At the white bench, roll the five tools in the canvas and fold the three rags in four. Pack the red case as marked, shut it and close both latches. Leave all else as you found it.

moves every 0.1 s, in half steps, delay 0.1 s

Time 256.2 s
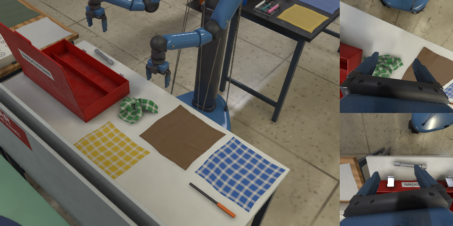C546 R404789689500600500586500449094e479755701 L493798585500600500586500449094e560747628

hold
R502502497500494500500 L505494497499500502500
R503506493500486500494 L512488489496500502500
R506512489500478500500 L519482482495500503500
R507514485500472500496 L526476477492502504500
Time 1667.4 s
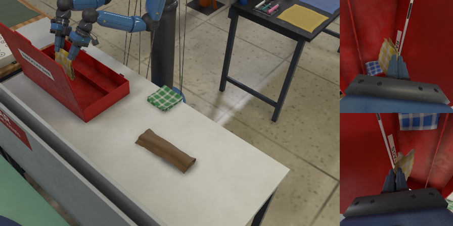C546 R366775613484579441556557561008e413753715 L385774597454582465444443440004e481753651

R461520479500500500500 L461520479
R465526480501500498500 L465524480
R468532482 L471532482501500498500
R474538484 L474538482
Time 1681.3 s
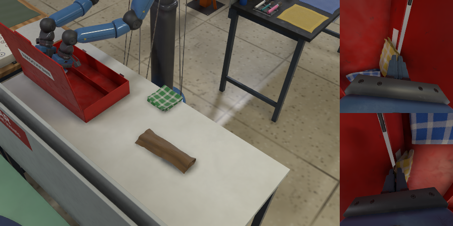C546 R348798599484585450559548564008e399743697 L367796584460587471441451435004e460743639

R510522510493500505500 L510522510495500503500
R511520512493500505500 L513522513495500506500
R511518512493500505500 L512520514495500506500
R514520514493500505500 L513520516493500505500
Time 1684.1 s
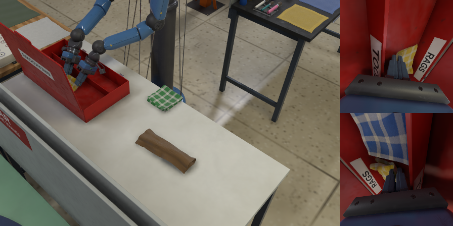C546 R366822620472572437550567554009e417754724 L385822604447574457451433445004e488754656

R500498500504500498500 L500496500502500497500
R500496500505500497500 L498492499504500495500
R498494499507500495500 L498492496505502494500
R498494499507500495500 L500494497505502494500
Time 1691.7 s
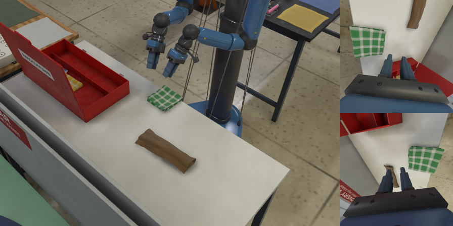C546 R485780591480581444555556562023e526755695 L504779576455582464446443438024e602755620

hold
R498502503500500500503 L498502503500500500503
R505510507497500500500 L503510505497500500500
R515520510496500502507 L515520507494498501507
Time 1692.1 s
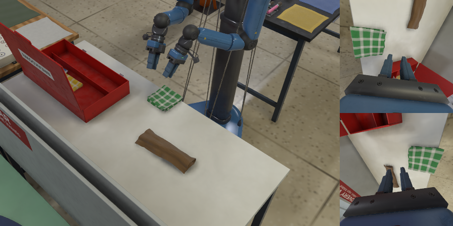C546 R484781591480580444555557562023e527755695 L504780576455582464446443438024e603755619

R523530516495498503500 L524532512493498499500
R528534520493498502505 L527538514492498501508
R527538521493500502500 L526540516492498501500
R524540522493500502504 L526542516490496500504
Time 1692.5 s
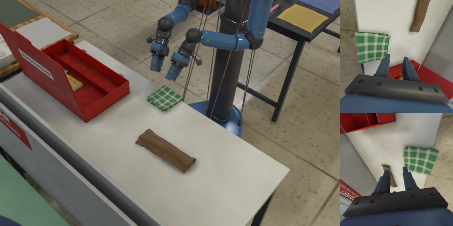C546 R490788595479578441553560560035e530755702 L509787579456579459447439440036e610755621

R524540522492498504500 L524542514490496500500
R525538520490498503504 L524542514492498501504
R525540520491500505500 L525542517491500505500
R523540519490500510505 L522540520490500510504
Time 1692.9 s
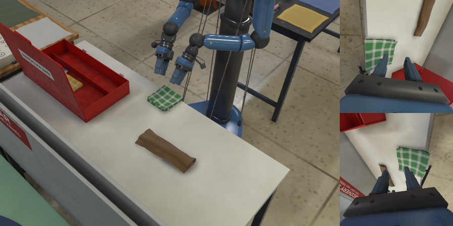C546 R495797599478573436551565556043e532753712 L514797582456576452449435444044e618754622

R525540517488500511500 L522540520488500511500
R525538517488500511504 L522540517488500511504
R523540516490500510500 L522540517490500510500
R522540517488500508500 L519540518488500508503
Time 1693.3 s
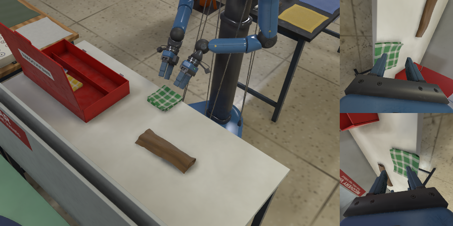C546 R500806603471565430545574550052e532751721 L519806586450568446455426450052e626753621

R520540516487500510500 L518540517487500510500
R517542514488500511503 L516542515488500511500
R511542509488500511500 L511542512488500511500
R506542505488500511500 L506542505488500511500
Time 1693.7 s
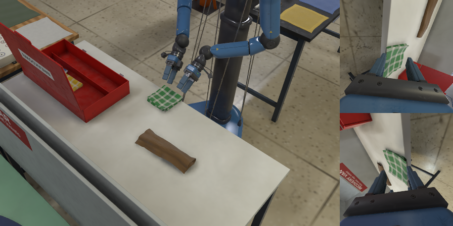C546 R505815607467556424539581543055e528750724 L523815590445558440461418458055e629752618

R502540501487500510500 L500540503490500510500
R497536498488500508500 L497538498490500510500
R492526491491500508500 L492528491493500509500
R488518486493500505500 L487518487495500506500
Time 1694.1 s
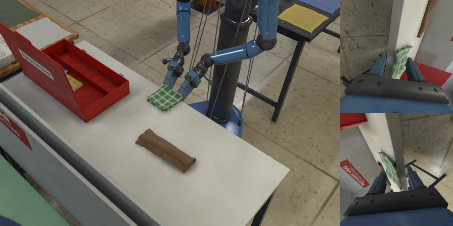C546 R505824606463546419532588536055e526751720 L523824590441548435467412465055e625753617

R490508490 L493510489
R497502498499500502500
hold
hold
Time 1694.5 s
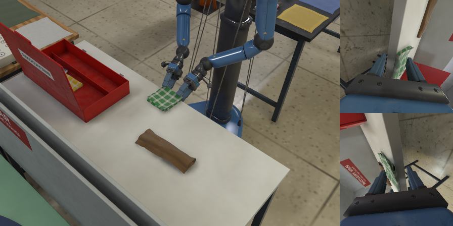C546 R503826605462544418530589533055e526752717 L521826588440546434469411466055e622754618

hold
hold
R497498495500502500500 L497496495
R493496492 L493492489499500502500
R495496491 L492492488
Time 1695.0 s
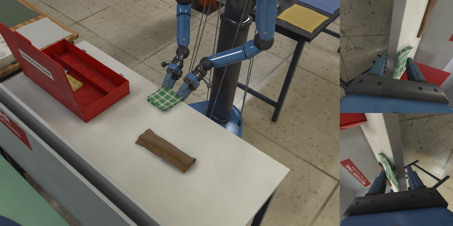C546 R503826604462543418531589533055e526752716 L521825588440546434469411466055e622754618

R495496491 L492492488500500500487
R495494493 L495490493
R494494495 L500490497500500500460
R495496496 L503498502500500500460
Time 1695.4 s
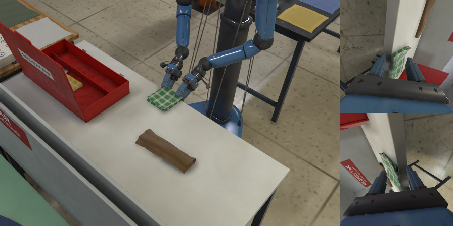C546 R502825602462543419531589533055e527753715 L520824585440545434469411466055e622754619

R498498496 L503506505499500502470
L502506504
hold
L500500500
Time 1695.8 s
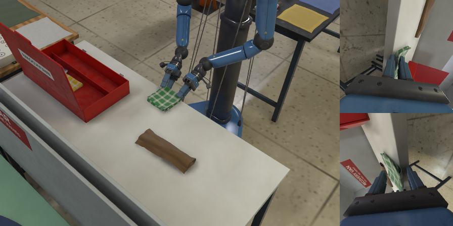C546 R501824602461543419531589533055e527753715 L520824586440545434470411467014e622754619

hold
hold
hold
R502500501
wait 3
L500500500500500500493
L500500500500500500493
L500500500500500500493
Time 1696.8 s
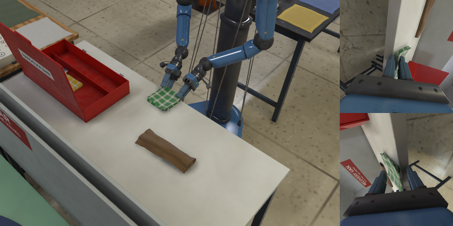C546 R501824602461543419531589533055e527753715 L520824586440545434470411467014e622754619

hold
hold
hold
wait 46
L503498502501498498500
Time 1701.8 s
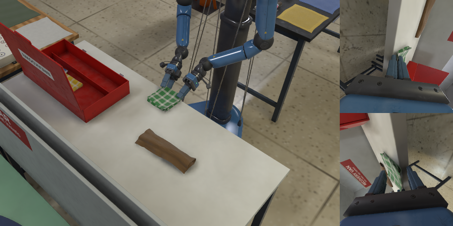C546 R501824602461543419531589533055e527753715 L520824586440545434470411467006e622754619

L506500505501496498500
L509500507500494500500
L508500509500494500500
L508500509501496498500
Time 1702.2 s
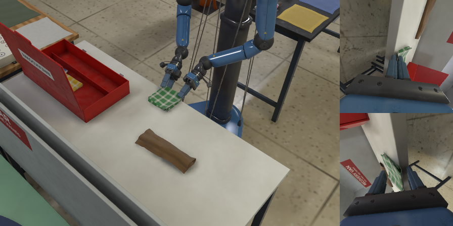C546 R501824602461543419531589533055e527753715 L522824587442545432471411466006e622754618

L508500509501496498500
L507500508
L503500505
L503502502
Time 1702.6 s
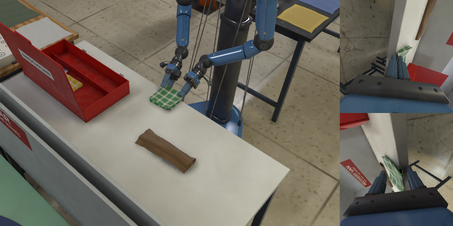C546 R501824602461543419531589533055e527753715 L523824589444546431471411465006e622754617

hold
hold
hold
R501500498 L503498502499502502500
R502500497 L505498507499506502500
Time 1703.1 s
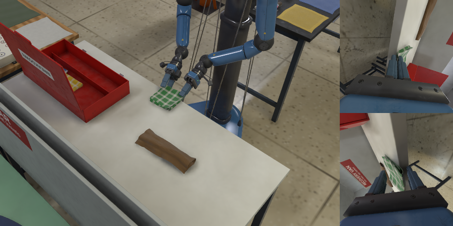C546 R501824602461543419531589533055e527753715 L523825589444546431471411464006e622754617

R502500497 L505500507500506500500
R502502497503500500500 L505500507500506500500
hold
R501500498500500500500 L502500501
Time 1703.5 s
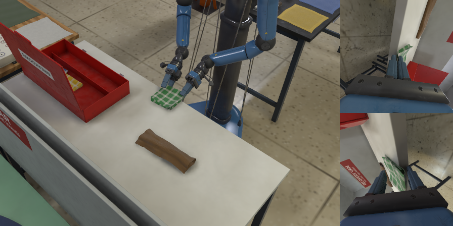C546 R502825601462544419531589534055e527753714 L525824591441545433470411466006e624753616

hold
hold
R500494503499500502487
R501490506497500500460
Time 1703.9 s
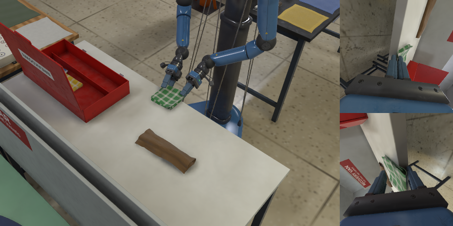C546 R502825601462544419531589534055e527753714 L525824591440545434470411466006e625753616

R504496508
R505504507
R503504505
R502502501
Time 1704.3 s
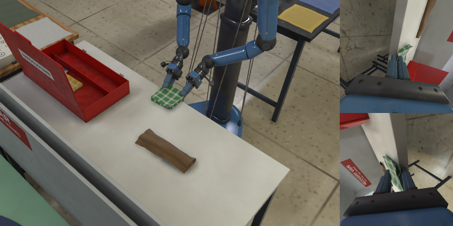C546 R503824602462543418531589533024e527753716 L525824591440545434470411466006e625753616

hold
hold
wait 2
R500498500500500500492
R500498500500500500492
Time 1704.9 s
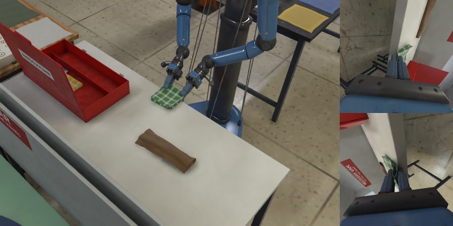C546 R503824602462543418531589533015e527753716 L525824591440545434470411466006e625753616

R500500500500500500492
R500500500500500500495
hold
hold
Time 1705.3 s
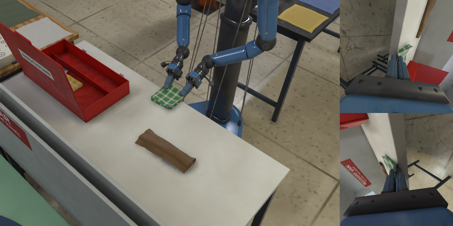C546 R503824602462543418531589533007e527753716 L525824591440545434470411466006e625753616

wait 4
L500500500500500500528
hold
hold
hold
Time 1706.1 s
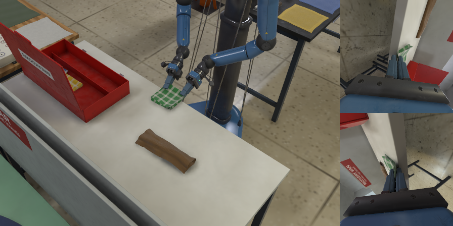C546 R503824602462543418531589533007e527753716 L525825591440545434470411466010e625753616

hold
hold
hold
hold
L497498495500502500500
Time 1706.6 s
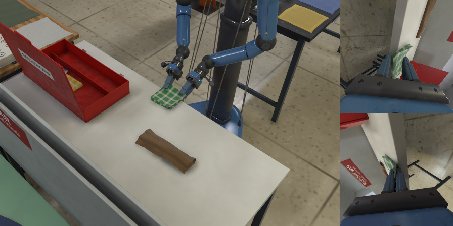C546 R503824602462543418531589533007e527753716 L525825591440545434470411466034e625753616

L493496489
L493496489
L493498489
L492498488
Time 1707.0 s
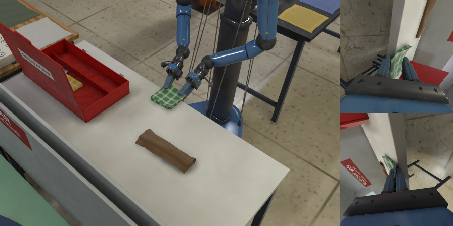C546 R503824602462543418531589533007e527753716 L523824589440545434469411467034e625753617

L492496488500502500497
L490496490
L492496491
L495500496
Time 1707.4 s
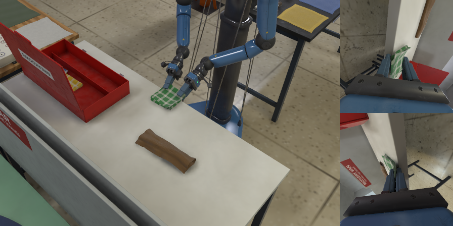C546 R503824602462543418531589533007e527753716 L521823586439545435469411467032e624753618

L498506499500500500485
hold
hold
hold
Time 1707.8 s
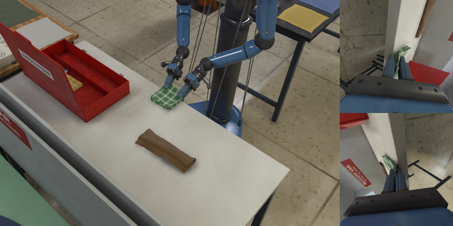C546 R503824602462543418531589533007e527753716 L521824586439545435469411467016e623754619

hold
L502500501500500500484
hold
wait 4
R498492499504500498500 L498490499501498498500
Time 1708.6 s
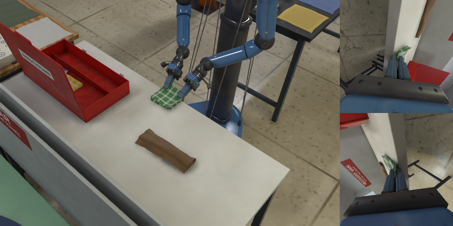C546 R503824602462543418531589533007e527753716 L521824586439545435469411467008e623754619

R497480498505500497500 L497480498504498495500
R497470498507500495500 L495470496505500494500
R497466495509500492500 L497466495508500493500
R495464493510500490500 L497464495509500492500
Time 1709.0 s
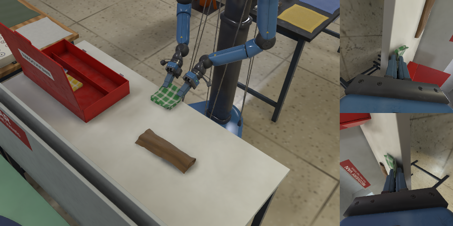C546 R502820602463547420533587536007e527752718 L520820585441549436467413464008e625753619

R495464493509498492500 L494464495509500492500
R493464492509498492500 L493464492509498492500
R492466491510500490500 L492464491509500492500
R492466491510500490500 L492466491510500490500
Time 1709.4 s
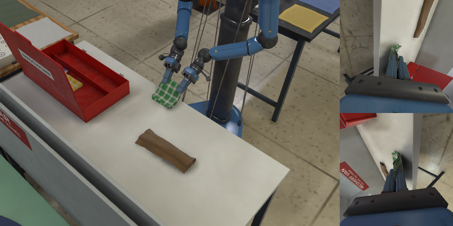C546 R501812601467555424539582542007e529751720 L519812584445557439462418458008e627753620

R493466492512500492500 L493466492510500490500
R496468492509500492500 L493466492509500492500
R496470492509500492500 L493470492507500491500
R495474493508500493500 L494476495506500492500
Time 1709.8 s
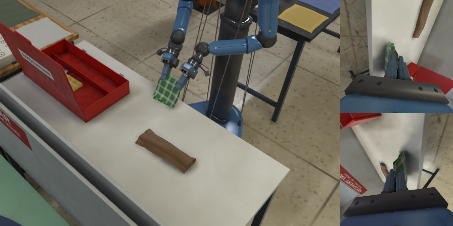C546 R499805599471563428544576549007e531752718 L518805582449565444456424452008e626753622

R495480496505500497500 L495480496505500497500
R496490499502500497500 L498488499504500498500
L500498500501500498500
hold
